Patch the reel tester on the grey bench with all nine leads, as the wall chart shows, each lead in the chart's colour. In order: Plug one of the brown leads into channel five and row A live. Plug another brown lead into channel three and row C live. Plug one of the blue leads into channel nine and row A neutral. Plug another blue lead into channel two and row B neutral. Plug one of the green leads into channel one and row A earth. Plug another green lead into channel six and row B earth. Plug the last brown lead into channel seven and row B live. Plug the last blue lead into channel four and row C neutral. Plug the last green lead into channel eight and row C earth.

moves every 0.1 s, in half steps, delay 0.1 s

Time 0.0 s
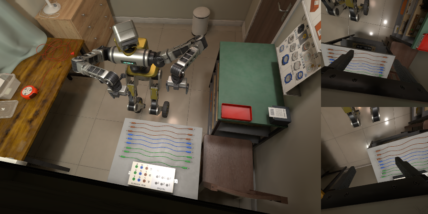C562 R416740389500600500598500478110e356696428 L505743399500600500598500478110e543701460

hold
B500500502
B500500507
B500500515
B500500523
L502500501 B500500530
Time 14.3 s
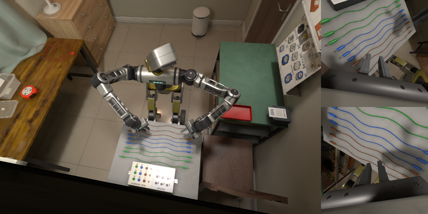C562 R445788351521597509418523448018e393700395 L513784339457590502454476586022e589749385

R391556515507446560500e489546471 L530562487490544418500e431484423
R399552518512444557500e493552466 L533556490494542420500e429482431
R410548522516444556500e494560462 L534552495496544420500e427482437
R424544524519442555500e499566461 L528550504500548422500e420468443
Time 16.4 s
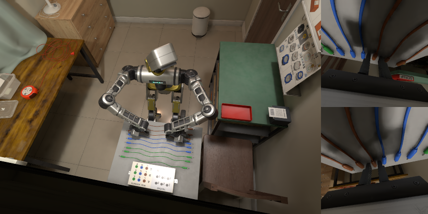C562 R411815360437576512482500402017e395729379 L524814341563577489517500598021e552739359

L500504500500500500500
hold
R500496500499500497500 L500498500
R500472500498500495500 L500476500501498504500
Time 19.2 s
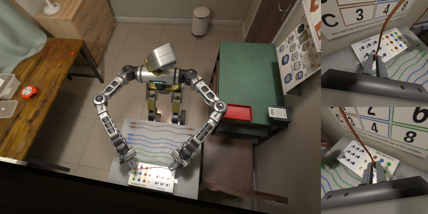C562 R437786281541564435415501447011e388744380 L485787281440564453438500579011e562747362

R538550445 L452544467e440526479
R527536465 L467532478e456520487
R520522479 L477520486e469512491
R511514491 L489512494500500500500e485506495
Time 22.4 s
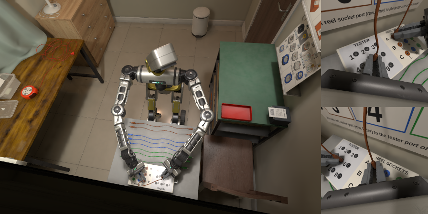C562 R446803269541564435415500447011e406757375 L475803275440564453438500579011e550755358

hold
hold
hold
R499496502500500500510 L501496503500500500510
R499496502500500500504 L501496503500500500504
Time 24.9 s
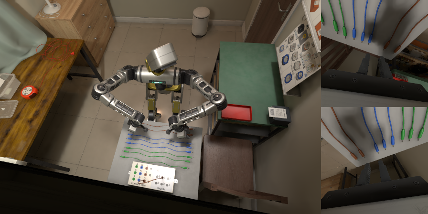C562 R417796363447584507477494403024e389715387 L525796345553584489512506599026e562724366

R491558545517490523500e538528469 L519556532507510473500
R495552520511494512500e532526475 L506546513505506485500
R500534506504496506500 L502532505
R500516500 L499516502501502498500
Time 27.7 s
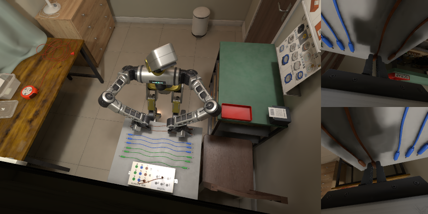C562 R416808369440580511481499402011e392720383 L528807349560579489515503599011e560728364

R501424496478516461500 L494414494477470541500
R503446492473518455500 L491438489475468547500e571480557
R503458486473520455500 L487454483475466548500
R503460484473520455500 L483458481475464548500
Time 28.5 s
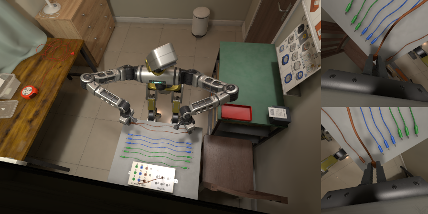C562 R417786363499599484450485414011e359718415 L522783342506596472456528585011e586727385

R510478465471520454500 L468484465475466548500
R511482462474518453500 L467488461472466550500
R514484454474518453500 L463494455472466550500
R516486442471518454500 L455496446474466550500
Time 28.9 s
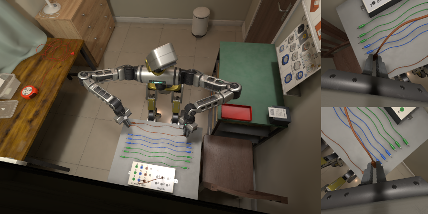C562 R420781356527589463434489425011e351728425 L515780334483586452427521565011e591732389

R521490422473518457500e494522500 L439496430475466548500e477508469
R526494405476516460500e508510471 L424496414477470543500e458498443
R531496392483512471500e523500440 L413498404483480530500e434494422
R533498387489508483500e537496418 L410498399490488518500e417498416
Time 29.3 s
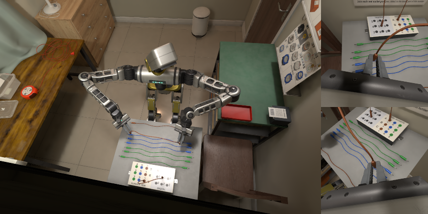C562 R424779338546569444424498435011e352731420 L501779318470569434410503544011e582733379

R536498385494504492500e549492407 L409496396493494508500e405496420
R539504387 L411500397e396498428
R544516390 L413510396e393504437
R550532399 L420524394e391512447
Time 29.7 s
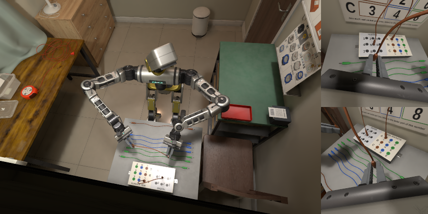C562 R432779314548564441422501437011e364731401 L482779297469564430409500540011e561733364

R555550409 L433546394
R557562420 L446562401
R554560436 L459564416
R544550452 L470554434
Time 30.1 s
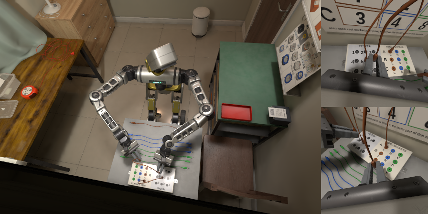C562 R443790296548564441422501437011e378739386 L469789275469565430409500541011e541741356

R530532468 L480538455
R520522479 L487526470
R510510489 L493512485
hold
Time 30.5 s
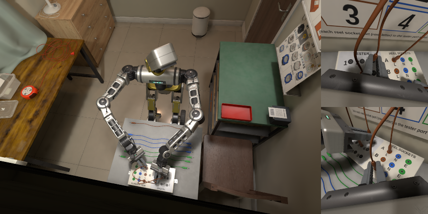C562 R448796289548564440422501438011e385744381 L465796266469564430409500541011e532747355

hold
L500500500
hold
R500504500 L500502500
R502510501 L500510500
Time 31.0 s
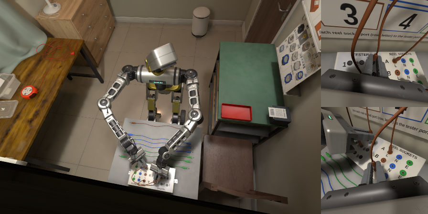C562 R449796289548564440422500437011e385744381 L465796266469564430409500541011e532747355

R501516503 L499516502
R499518502 L499518502
R500520500 L499518502
R500524500 L500522500
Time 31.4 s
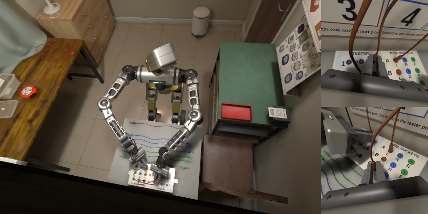C562 R449799290548564440422500437011e385746381 L465800266469564430409500541011e531748355

R500530500 L501530498
R500540500 L501540498
R500540500 L500540500
R500538500
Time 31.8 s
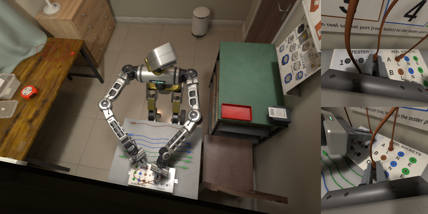C562 R449802290549563439422500438011e386748381 L465802266468562429409500541011e531751355

R500524500 L501524498
R500510500 L500510500
R500500500 L500500500
R499498502 L500498500
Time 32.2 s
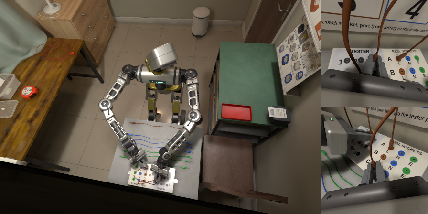C562 R449803289549563440422500437011e385748381 L465803266469563429409500541011e531751355

hold
hold
hold
R499498502
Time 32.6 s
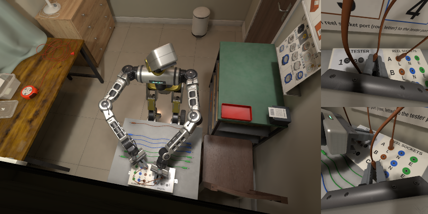C562 R449803289548564440422500437011e386748381 L465803266469564430409500541011e531750355

L502498501
L501496503
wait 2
R499498502499500502510 L501496503500500500510
R499498502499500502504 L501496503500500500504
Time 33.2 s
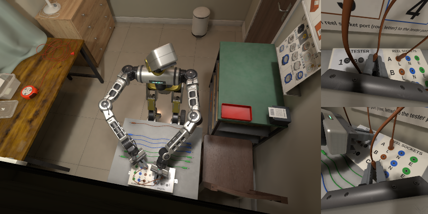C562 R449803289548564440422500437011e386747381 L465803266469564430409500541011e531750355

R496494505 L504492506
R489480513 L509478518e523474500
R478460528502498501500 L517458538503502497500
R466440543503498503500 L532432560506508489500
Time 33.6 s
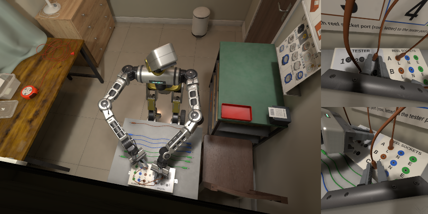C562 R447800291548564440422500437015e382744383 L466799269469564430409500541015e536745355

R458436553508494513500 L548432574512514479500
R454450560517488529500 L565454575519524464500
R451474561524484540500 L572486567526532454500
R454494558529482546500e506450508 L573504557530536451500
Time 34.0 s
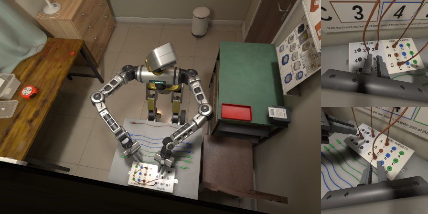C562 R438789303541575448426494433015e375733389 L477788284474576440416513553015e550733359

R458504555529480546500e520456496 L566508553530536449500
R461506550530480548500 L563508549528536448500
R460508548530480548509 L560508546528536450509
R463506546530480548500 L561508544528536450500
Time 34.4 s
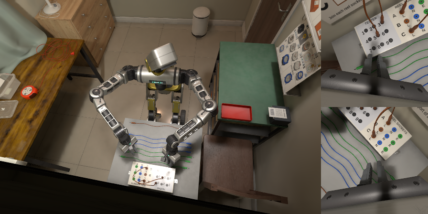C562 R429789314518594470440486421015e380724388 L491789294492592462440527575015e551729360

R463508546530480548500 L559508544528534448500
R463508546529480550500 L559506544528534448500
R462510548529480550500 L561506544528534450500
R462512548529480550500 L561508544528536450500
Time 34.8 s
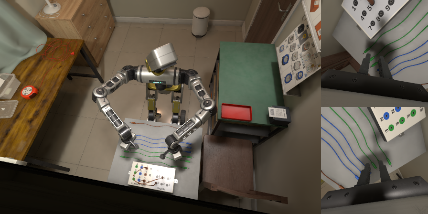C562 R421791324486599491457486411024e388720385 L504791303520596479471526592024e548726360

R462520548530480548500 L562516547526536450500
R460534548530480548500 L566526548526534450500e488494498
R466544543527482545500 L563540545525532452500
R477552530522486539500 L546552533522526461500
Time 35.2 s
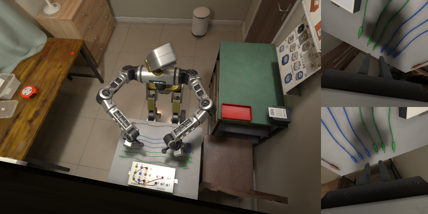C562 R413796334452588506475494403024e397721381 L518795313549586488503512599024e546725360

R486550516515490529500e529546476 L526558522516518472500
R494540506509494516500 L513548511510510482500
R497526503504496508500 L503532503505506491500
R502512501501498503500 L500514500
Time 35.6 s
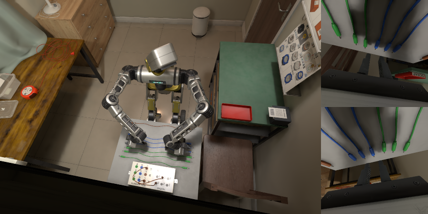C562 R410806337437577511482500402024e402729377 L523805317563577489517500599024e542731358

L500504500
hold
hold
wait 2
L500502500
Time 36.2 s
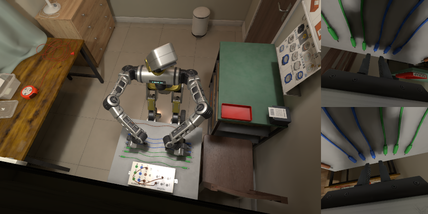C562 R411807337437577511483500401024e402729377 L523806317563577489517500598024e542731358

hold
hold
hold
R498516499 L498514499
R498530499500502500500 L498528499
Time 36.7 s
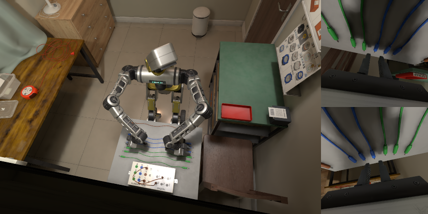C562 R411807337437577511483500401024e402730377 L523807317563577489517500598024e542732357

R500536500 L500536500
R502532501 L500532500498500499500
R503524499 L500524500
R501516498500500500476e496518499 L500514500500500500476
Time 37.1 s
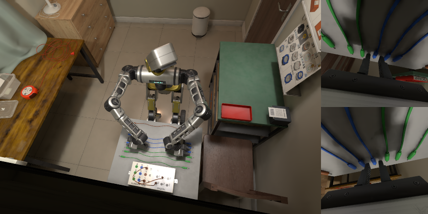C562 R410814337437576512482500402024e403734375 L523814317564576489517500599024e540736357

hold
hold
hold
R498500499 L500500500
R498478499498500495500 L500480500499500504500
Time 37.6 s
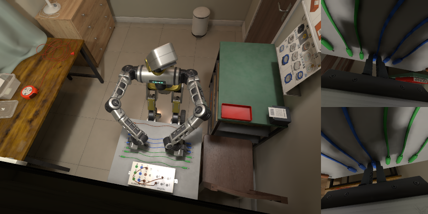C562 R411815337437576512482500402010e403736375 L523814317564576489517500599011e540736357

R500450500493504489500 L500454500498496512500
R502416501484512478500 L500422500493488527500
R501402496476518466500 L498408499489482543500
R501412490471522456500 L494418498489478551500
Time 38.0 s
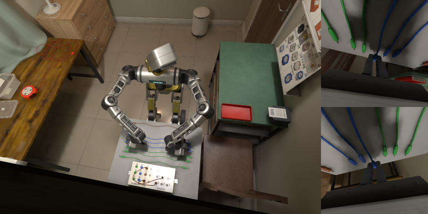C562 R411802337446584508476494403010e392725381 L523803317553584489512506599011e552727361

R503436486470522453500 L491440495488478553500
R505454480470522453500 L489456494487476555500e575488541
R508458477470522453500 L486458493485476554500e570496541
R509462475470524453500 L482460492485478554500
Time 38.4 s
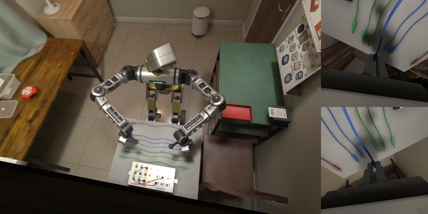C562 R412789333478597493457484411010e376721392 L521790316518597486490516598011e568724369

R508468471470524453500 L480466491487478555500
R509474467468522453500 L477470488487478555500
R511478463468522453500 L473474486487478555500
R510482459468522453500 L467478484485476554500
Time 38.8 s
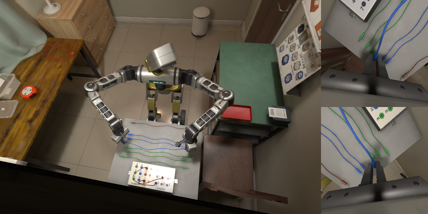C562 R414782327509596472437483424010e365725401 L516783314482596477468517593011e580729377

R511486455470522453500e465528532 L464482483485476554500
R516490446470522453500 L452486479485478554500
R519492433469522455500 L441490473487478555500
R525496409471520460500 L422496462488482547500
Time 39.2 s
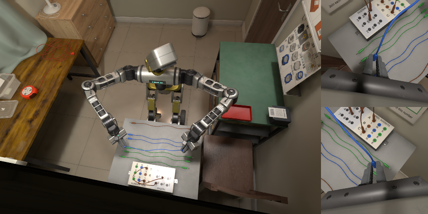C562 R417779315534577446420494440010e360732405 L505779309449576460445507583011e585736381

R534500389477516469500 L406502453489486537500e463508460
R541514383487508483500 L398516446495492521500e436498440
R544528386494504494500 L403532443497496508500
R549548396 L411550444
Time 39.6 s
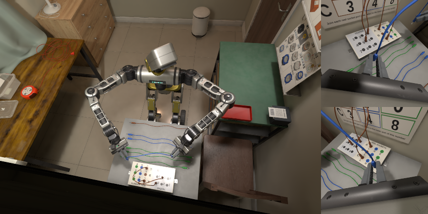C562 R424781294541565436415500447010e371739391 L487781300439564453439500579011e573737370

R553562408 L424562444
R547562425 L439558451
R539550444 L452546462
R526536462 L465532473
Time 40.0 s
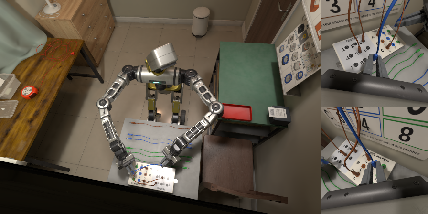C562 R433792276541564435415500447010e390750379 L472792289439564453438500579011e558743361

R519526475 L477522481
R511514487 L491512490
hold
hold
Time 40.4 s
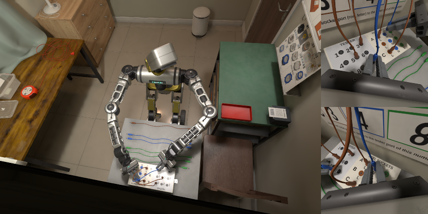C562 R436797271540564435415500447010e397753377 L468796286440564453438500579011e554745359

hold
R500506500 L500508500
R500512500 L499514502
R502516501 L499518502
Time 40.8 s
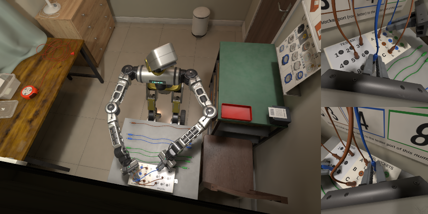C562 R436797271540564435415500447010e397753377 L468797286440564453438500579011e554746359

R502518501 L500518500
R500522500 L500522500
R500526500 L500528500
R500536500 L500538500
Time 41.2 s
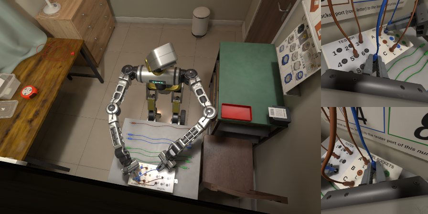C562 R436800271540564434415500447010e397755377 L468800286440564452438501579011e553748359

R500542500 L498542499
R500538500 L500538500
R500532500
R499514502 L500514500
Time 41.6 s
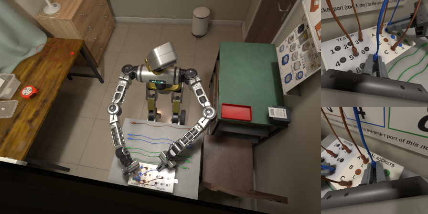C562 R437803271541562433415499448010e398757377 L468803286439562451438501579011e553749359

R499500502 L500502500
R499498502 L500498500
hold
hold
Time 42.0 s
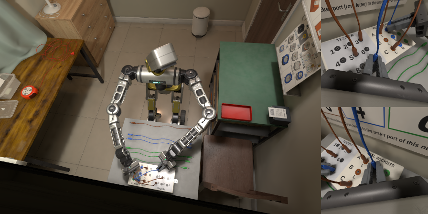C562 R437803271540564434415500447010e398756377 L468803286440564453439500579011e553749359

hold
hold
hold
hold
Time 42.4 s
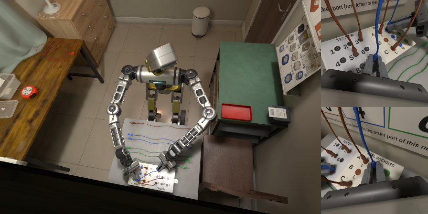C562 R437803271540564435415500447010e398756377 L468803286440564453438500579011e553749359

hold
hold
R499498502502500501510 L501498503500500500510
R499498502502500501504 L501498503500500500504
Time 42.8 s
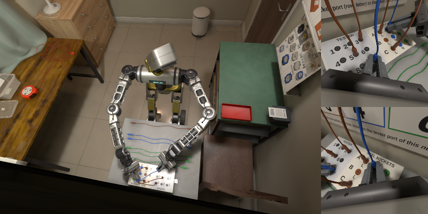C562 R437803271540564435415500447010e398756377 L468803286440564453438500579020e553748359

hold
L500502500
R497498501 L502500501
R492484510 L508488507
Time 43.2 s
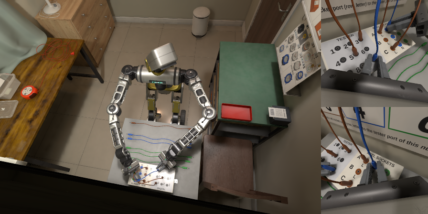C562 R436803272540565435415500447014e398756377 L468803286440564453438500579015e553748359

R485466524 L520470515
R473442548502496505500 L539446528501502496500
R464428568509492511500 L553434542504504489500e556444528
R459444587519486526500e437418535 L567444551507512473500
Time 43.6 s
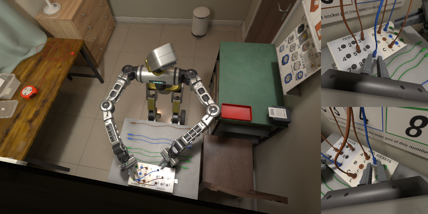C562 R431792281539568438416498445014e384746382 L476793292441567454439502580015e562741363

R464472598527480539500e460424531 L572468555511518457500
R471494596531478545500 L572490550514522448500
R474506588534478548500 L566502546515524444500
R476510581534476548500 L561508542515524444500
